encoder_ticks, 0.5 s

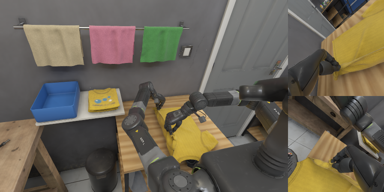R joints 99 26 -93 109 92 -50 -1, 394 58 117, 1 1 -100, 10 99 1, 0, tips 15 41 125, 24 51 126, 4 51 126, -12 47 122, -28 49 110. L joints 81 11 -63 43 92 -69 -58, 653 36 63, 8 -2 -100, -18 98 -3, 0, tips 13 -43 125, 22 -46 124, 4 -53 127, -13 -47 122, -27 -49 109. Torso joints 235. Base. Camera -87 374 731, 78 -24 -58, -25 -97 6
3171,2340,986,3292,3096,1482,2040,0,15,41,125,24,51,126,4,51,126,-12,47,122,-28,49,110,2969,2174,1331,2542,3095,1265,1388,0,13,-43,125,22,-46,124,4,-53,127,-13,-47,122,-27,-49,109,235,0,0,2048

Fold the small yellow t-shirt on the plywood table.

3155,2422,990,3339,3108,1475,1995,0,19,72,109,19,34,118,5,42,121,-12,47,122,-28,48,110,2965,2152,1327,2540,3081,1282,1403,0,19,-77,109,18,-30,117,5,-40,121,-13,-47,122,-28,-49,109,235,0,0,2048
